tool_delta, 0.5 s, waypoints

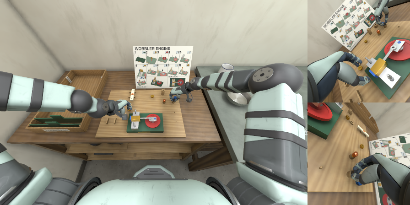R 139 551 442, 1 100 -2, -87 1 49, 7, tips 13 29 104, 20 49 105, 5 48 105, -8 34 48. L -141 473 290, 15 99 -3, -18 0 -98, 43, tips 13 -11 105, 20 -67 106, 5 -68 105, -8 -34 55. Base. Head 0 53. Camera 596, 0 80 60, 100 0 0

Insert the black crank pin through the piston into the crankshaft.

R501502498500501501493t501508498i499495498m500496498r500500499 L500501501500500500501t500500500i500500500m500500500r500500500 B500500500
